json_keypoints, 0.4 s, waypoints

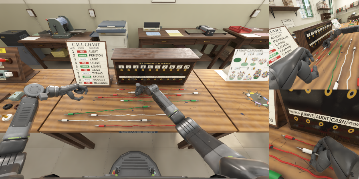R 608 -9 -4, 1 50 -86, 100 -2 0, 0, tips 19 35 106, 19 55 108, 6 43 74, -10 40 66, -21 39 60. L 447 322 153, 1 -52 -85, -77 54 -34, 7, tips 18 -31 106, 18 -62 108, 6 -44 74, -10 -40 66, -21 -39 60. Base. Head 0 46. Camera 82 2 611, 68 0 -73, 0 -100 0
{"right": {"points": [606.1, -69.5, 99.6, 597.5, -8.8, -4.0, 617.5, -9.2, -4.0], "thumb": [18.7, 35.0, 106.1], "index": [19.1, 55.1, 107.6], "middle": [6.3, 43.3, 74.3], "ring": [-9.8, 40.2, 65.9], "little": [-21.4, 39.1, 60.0]}, "left": {"points": [445.4, 385.0, 255.3, 436.4, 329.4, 148.5, 456.9, 315.1, 157.6], "thumb": [17.5, -31.3, 106.5], "index": [18.0, -62.5, 107.5], "middle": [6.2, -43.5, 74.4], "ring": [-9.6, -40.5, 66.2], "little": [-21.2, -39.2, 59.9]}, "base": [0.0, 0.0, 0.000], "head": [0.001, 0.800]}

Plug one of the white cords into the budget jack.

{"right": {"points": [604.7, -70.2, 94.0, 595.9, -9.0, -9.4, 616.2, -9.3, -9.2], "thumb": [18.1, 41.2, 103.3], "index": [19.7, 48.5, 104.5], "middle": [6.3, 43.3, 71.8], "ring": [-9.9, 40.2, 63.4], "little": [-21.0, 39.1, 57.4]}, "left": {"points": [445.6, 385.6, 254.9, 436.8, 329.7, 148.2, 457.7, 315.2, 157.5], "thumb": [17.6, -31.3, 106.5], "index": [17.6, -62.9, 108.1], "middle": [5.6, -43.5, 74.2], "ring": [-9.8, -39.7, 66.4], "little": [-20.9, -39.1, 60.2]}, "base": [-0.1, 0.0, 0.000], "head": [0.012, 0.794]}
